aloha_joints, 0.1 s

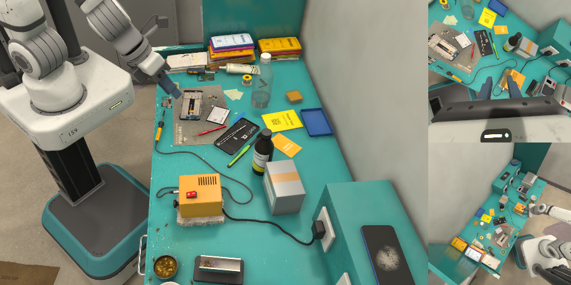R joints -13 -5 141 41 23 -103, 417 141 315, 36 34 -87, 93 -21 30, 32. Torso joints 538. Camera 941 -297 869, -44 50 -74, 75 66 0
[-0.230, -0.089, 2.469, 0.715, 0.394, -1.805, 0.29, 0.538]

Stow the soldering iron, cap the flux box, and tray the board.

[-0.379, 0.028, 2.485, 0.377, 0.235, -1.479, 0.29, 0.538]
